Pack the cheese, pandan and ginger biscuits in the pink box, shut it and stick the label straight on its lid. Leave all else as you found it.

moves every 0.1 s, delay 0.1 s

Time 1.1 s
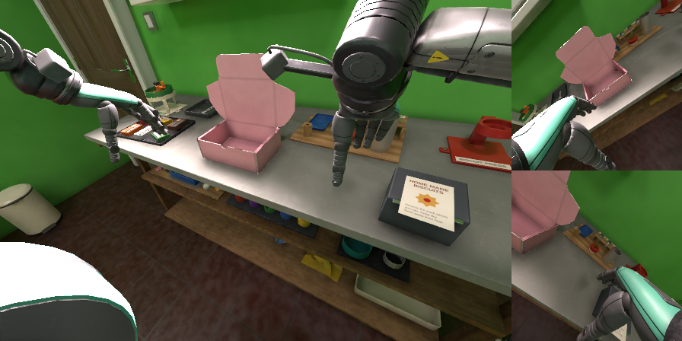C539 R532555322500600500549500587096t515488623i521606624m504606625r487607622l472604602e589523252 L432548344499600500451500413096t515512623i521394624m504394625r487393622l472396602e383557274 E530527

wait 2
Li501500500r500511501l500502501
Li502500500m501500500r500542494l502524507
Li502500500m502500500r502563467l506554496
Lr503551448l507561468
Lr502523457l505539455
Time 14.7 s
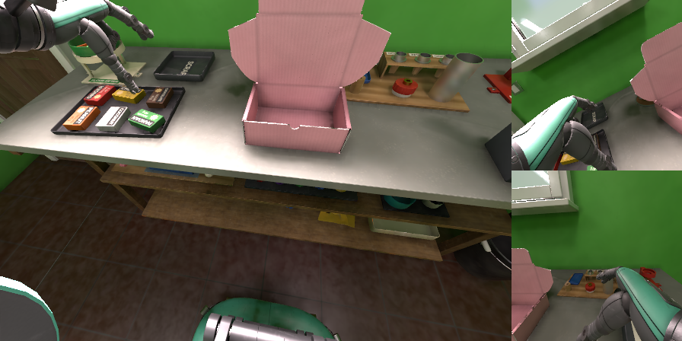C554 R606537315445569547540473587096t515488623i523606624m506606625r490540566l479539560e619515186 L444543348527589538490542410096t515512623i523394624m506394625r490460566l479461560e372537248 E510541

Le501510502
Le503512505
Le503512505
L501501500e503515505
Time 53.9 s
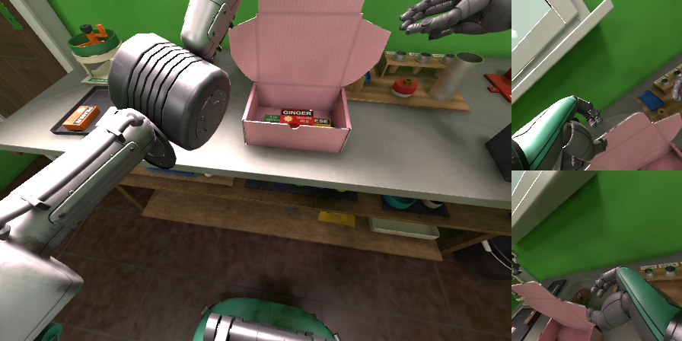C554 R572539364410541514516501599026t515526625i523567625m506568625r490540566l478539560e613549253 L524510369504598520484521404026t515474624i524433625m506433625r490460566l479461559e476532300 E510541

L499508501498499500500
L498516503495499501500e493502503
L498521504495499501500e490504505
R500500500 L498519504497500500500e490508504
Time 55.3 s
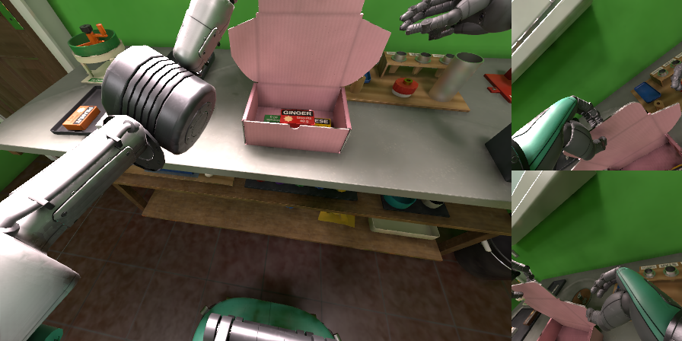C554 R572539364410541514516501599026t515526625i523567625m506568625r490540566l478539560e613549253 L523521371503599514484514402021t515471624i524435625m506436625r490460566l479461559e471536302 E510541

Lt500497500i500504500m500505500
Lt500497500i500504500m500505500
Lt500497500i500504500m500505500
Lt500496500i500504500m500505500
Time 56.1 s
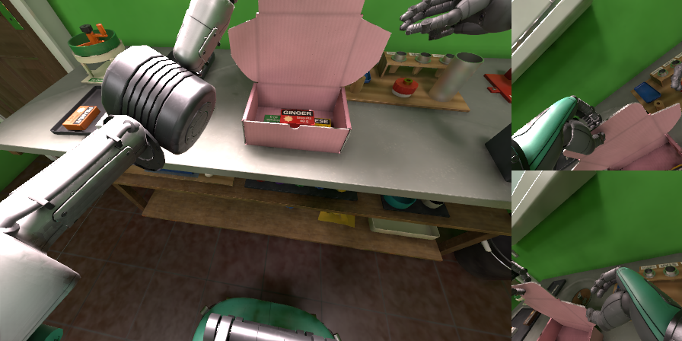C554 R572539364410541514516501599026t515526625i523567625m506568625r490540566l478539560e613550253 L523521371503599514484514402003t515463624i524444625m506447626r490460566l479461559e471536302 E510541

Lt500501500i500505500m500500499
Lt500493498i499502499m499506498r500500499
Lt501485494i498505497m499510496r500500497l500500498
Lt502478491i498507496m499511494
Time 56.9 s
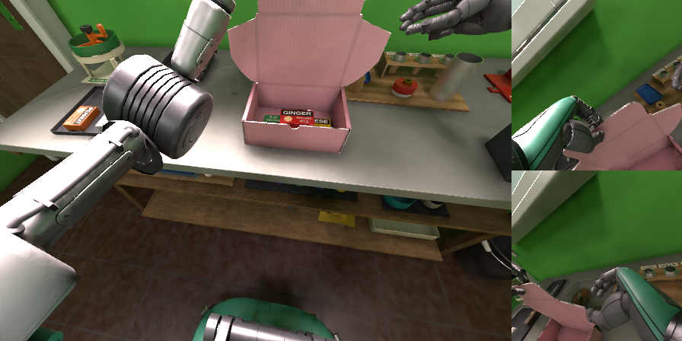C554 R572539364410541514516501599026t515526625i523567625m506568625r490540566l478539560e613550253 L523522370503598518484518403000t515461624i523448625m507448625r490460562l479461556e470539302 E510541

L496506482523500496500e462532503
L497510483525500496500r500499497l500500498e464533499
L498512485525500496500e468535494
L498515488524500496500e471535491
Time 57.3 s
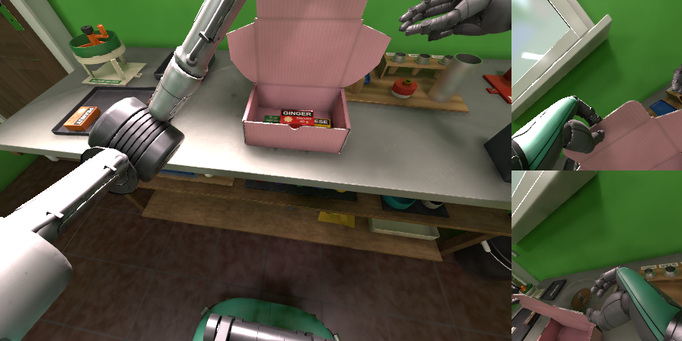C554 R572539364410541514516501599026t515526625i523567625m506568625r490540566l478539560e613550253 L522523363510584554487555417000t516460623i523447625m509448626r490459559l479460554e455552304 E510541

L499518491524500496500t501482493m496514493r500499498l500499498e471533488
L499521494524500496500e471531486
L499523496524500497500t502483493m496513493e472528485
L500525499524499497500r500499499l500499499e475526484
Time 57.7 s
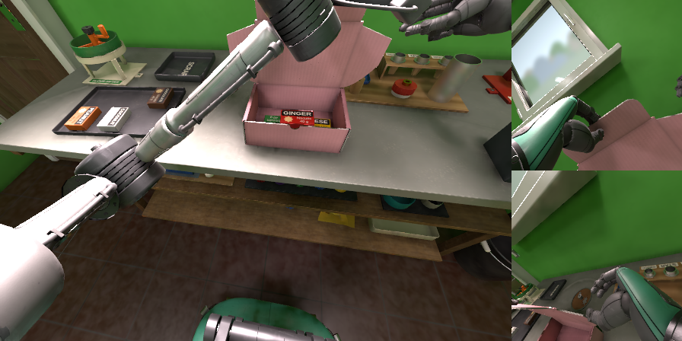C554 R572539364410541514516501599026t515526625i523567625m506568625r490540566l478539560e613550254 L521525358515557581492582444000t516457622i523445626m510446627r490458557l478459552e443565300 E510541

L501526501524499497500e478523484
L501525502525500496500e481519484
L500524502525500496500e485515486
L501524503524500497500e491510490
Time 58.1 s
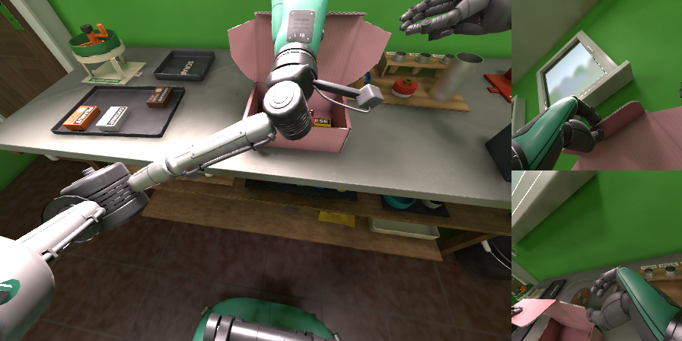C554 R572539364410541514516501599026t515526625i523567625m506568625r490540566l478539560e613550253 L521532357517523596498597477000t516458623i523445626m509445627r490458556l478459551e434574293 E510541

L502525504521500497500
L502521506515500498500
L502516506508500500500t502481492i498510496m496513494r499499500
L502510505
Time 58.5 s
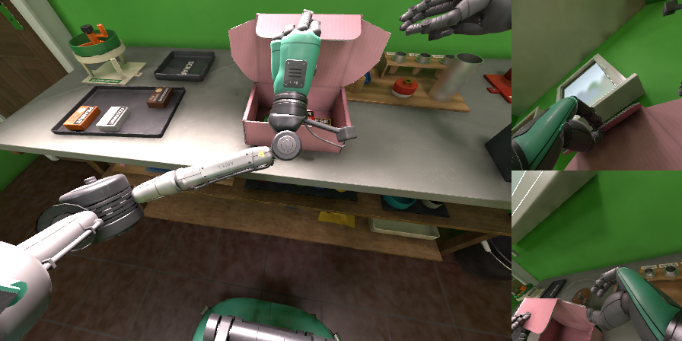C554 R572539364410541514516501599026t515526625i523567625m506568625r490540566l478539560e613550253 L521538357517495598502600504000t516459624i523446626m509445627r490458556l478459551e432578289 E510541

L501506504500500500500
hold
hold
L500500502497499501500t503484493i499507497m500511495
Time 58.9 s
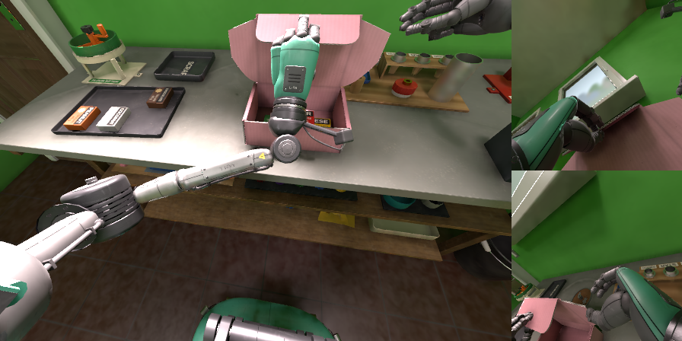C554 R572539364410541514516501599026t515526625i523567625m506568625r490540566l478539560e613550253 L522539358518493598502600507000t514460624i523446626m505445627r489457556l478459551e432578290 E510541

L500496500495499502500t501495498i500502499m500504498
L500491499494500502500t500501500i500499500m500499500
L499487496494500501500t500501500m499498500
L497486488495499500500t500502500i500498500m500498500
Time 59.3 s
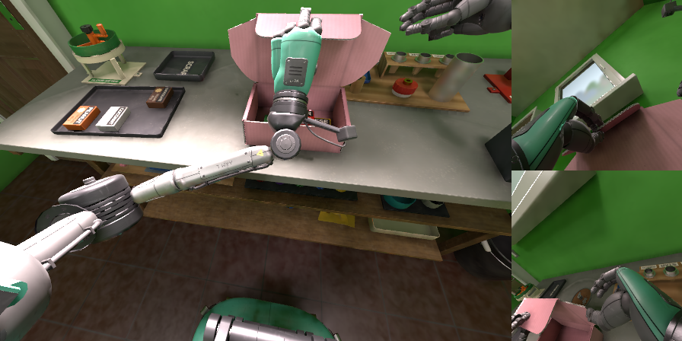C554 R572539364410541514516501599026t515526625i523567625m506568625r490540566l478539560e613550253 L522537357518499598500600501002t514461624i523444626m505444627r489457556l478459551e431578289 E510541

L494487479496500500500t500503500i500498500m500498500
L486489477494503498500t500506500i500495499m500493499r500501501l500501501e485501495
L476490481489505495500t501511501i500488500m500489499r500500503e475499493
L468493493484509493500i500488499m501491499r500501504l501502505e467495491
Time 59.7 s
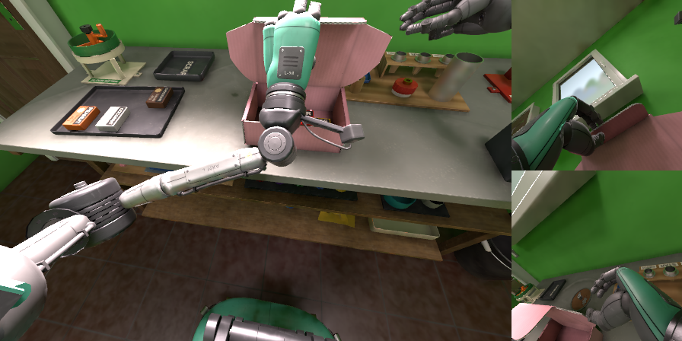C554 R572539364410541514516501599026t515526625i523567625m506568625r490540566l478539560e613549253 L517532348521508597502600491011t514465624i523439625m505439626r490458557l478459551e428578288 E510541

L463496505480511491500i500493499m501496499l501501504e460490489
L461497510478512490500i501500500r501503504e456485489
L461498511478512490500r501502504l500500502e454479487
L461499510478512490500t500501500r500501505
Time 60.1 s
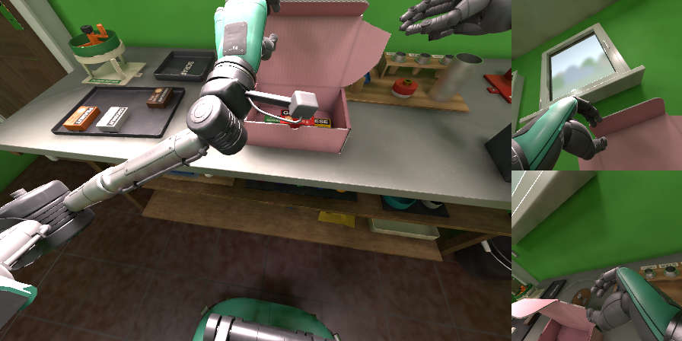C554 R572539364410541514516501599026t515526625i523567625m506568625r490540566l478539560e613549253 L503531349539531587510592462026t515473625i524431625m506432625r490460562l478460555e412574283 E510541

L461498511478513490500i500501500l500500502
L462499511478513490500
L463500513477512490500l501500502
L466501517477512491500
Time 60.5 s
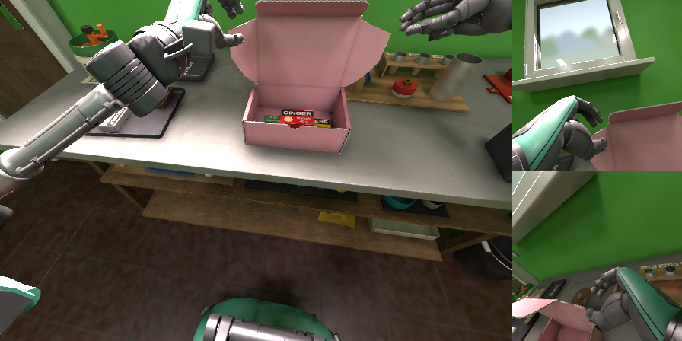C554 R572539364410541514516501599026t515526625i523567625m506568625r490540566l478539560e613550253 L488532353559549564512574433026t515474625i524432625m506432625r490460566l478461558e392562275 E510541

L469502521478513491500
L473503523479512490500l500500501
L476504525480510491500
L479505528481510491500
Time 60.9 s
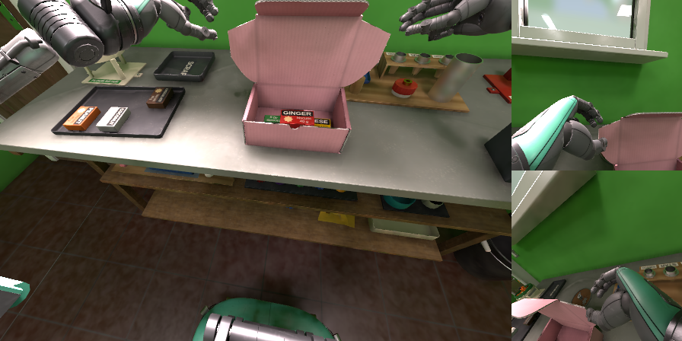C554 R572539364410541514516501599026t515526625i523567625m506568625r490540566l478539560e613550253 L476534362575556535506548412027t515474625i524432625m506432625r490460566l479461559e382547269 E510541

L482507530480511491500e514507520
L490509530479512490500
L501510528478513490500
L510508524480512491500
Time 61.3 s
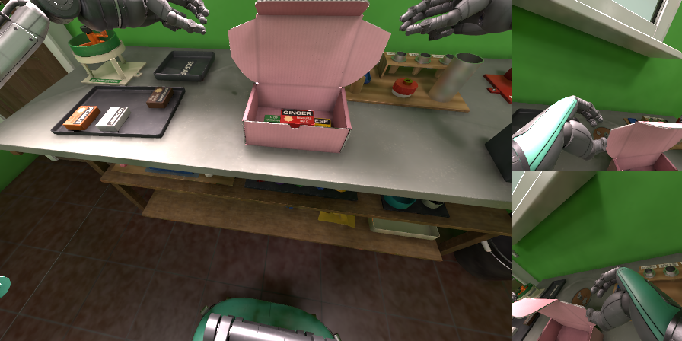C554 R572539364410541514516501599026t515526625i523567625m506568625r490540566l478539560e613550253 L470537373586551505495519402027t515474625i524432625m506432625r490460566l478461559e387548276 E510541

L515507518484509493500
L513505511490505496500
L506502504496502498500
hold
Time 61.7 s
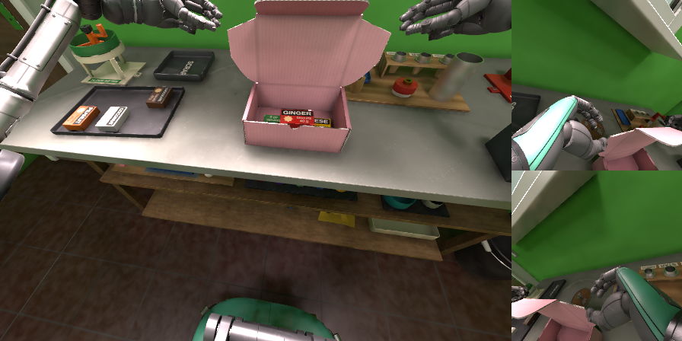C554 R572539364410541514516501599026t515526625i523567625m506568625r490540566l478539560e613549253 L475539379589542485483500401027t515474625i524432625m506432625r490460566l478461559e400551289 E510541

hold
hold
R489504499 L511503496
R478508499501499500500 L521506493
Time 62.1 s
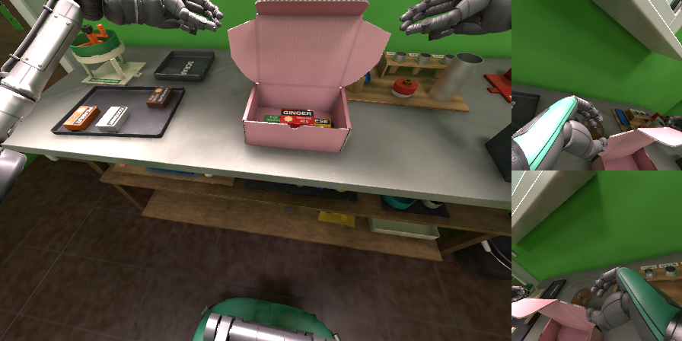C554 R572539364410541514516501599026t515526625i523567625m506568625r490540566l478539560e613550253 L475539379589542485484500401027t515474625i524432625m506432625r490460566l478461559e400551289 E510541

R474510501 L525509493499500500500
R477509503 L523510495
R481509502 L519508496
R486506502 L513506497
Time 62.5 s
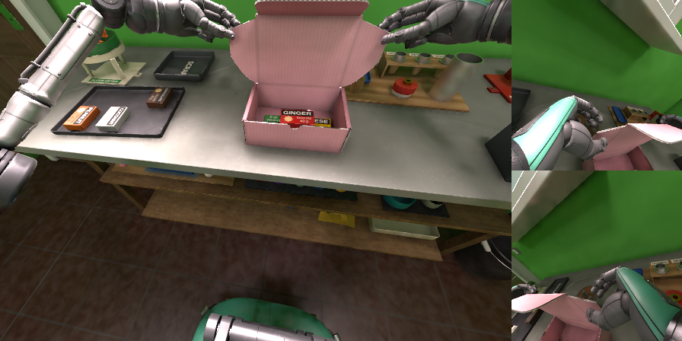C554 R562543364410541514515500599026t515526625i523567625m506568625r490540566l478539560e612552254 L486543377589542485483499401027t515474625i524432625m506432625r490460566l478461559e402553289 E510541

R492502501 L507502498
hold
R500500499
hold
hold
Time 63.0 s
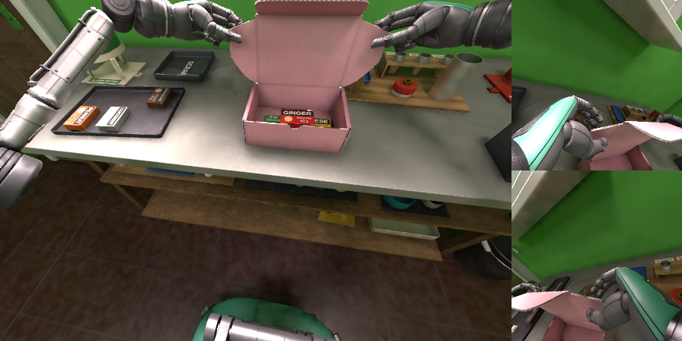C554 R559545365410541514515500599026t515526625i523567625m506568625r490540566l478539560e611553254 L488544376589542485483499401027t515474625i524432625m506432625r490460566l478461559e403554290 E510541

L500500500
Rt500506500i500496500m500495500 Lt500494500i500505500m500505500
hold
Rt500506500i500496500m500495500 Lt500494500i500505500m500505500
Rt500505500i500496500m500495500 Lt500495500i500505500m500505500
Rt500505500i500496500m500495500 Lt500495500i500505500m500505500
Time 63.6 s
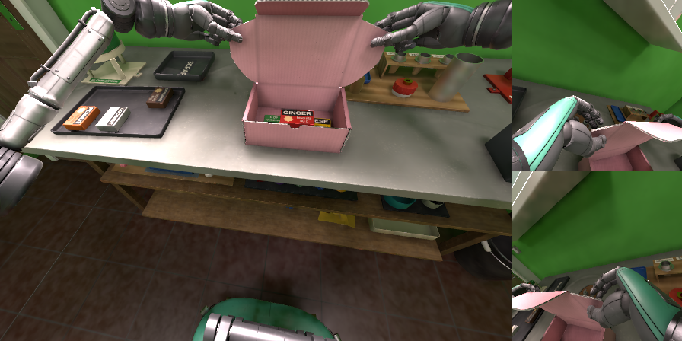C554 R559545365410541514515500599016t515532625i523563625m506563625r490540566l478539560e611553254 L488544376589542485484499401016t515468625i524437625m506437625r490460566l478461559e403554290 E510541

Rt500505500i500495500m500495500 Lt500495500i500505500m500505500
Rt500505500i500495500m500495500 Lt500494500i500505500m500505500
Rt500505500i500495500m500495500 Lt500494500i500505500m500505500
Rt500505500i500495500m500495500 Lt500494500i500506500m500505500
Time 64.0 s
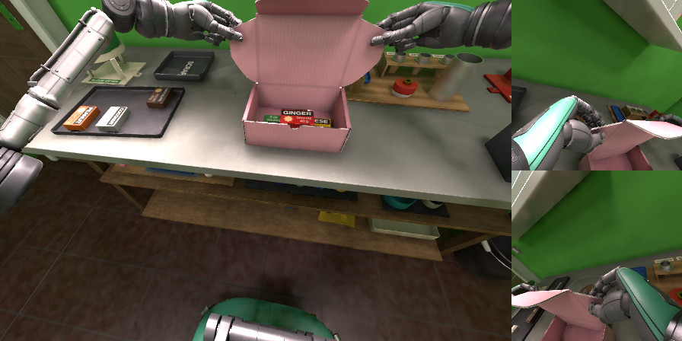C554 R559545365410541514515500599005t515537625i523558625m506557625r490540566l478539560e611553254 L488544376589542485483499401005t515463625i524443626m506443625r490460566l478461559e403554290 E510541

Ri500495500m500499500 Lt500497499i499502500m500501500
Rt500503499i500498500m500499499 Lt501491497i499503499m500503498r500500499l500500499
Rt500509497i499497499m500496498r500500499l501500499 Lt501485494i498505497m499505496r500500497l501500497
Rt501515494i499495497m500493496r500500497l501500497 Lt502482493i498507497m499507496
